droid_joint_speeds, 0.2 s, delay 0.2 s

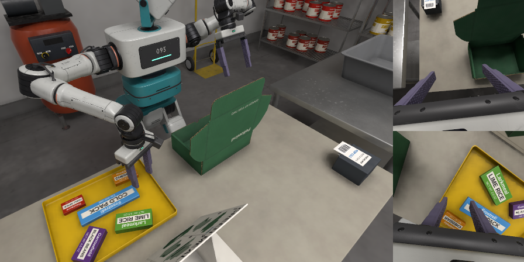R joints 113 54 -120 93 -77 79 15, 488 -330 81, 0 0 -100, 34 -94 0, 61. L joints 139 60 -101 131 -77 89 69, 394 227 279, 46 0 -89, 0 -100 0, 128. Torso joints 282. Base. Camera 999 -524 734, -58 49 -65, 64 76 1

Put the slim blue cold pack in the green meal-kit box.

[-0.01, 0.25, 0.07, -0.09, -0.09, 0.15, -1.42, 0.42, 0.00, 0.00, 0.00, 0.00, 0.00, 0.00, 0.00, 0.00, 0.000, 0.000, 0.000, 0.00]
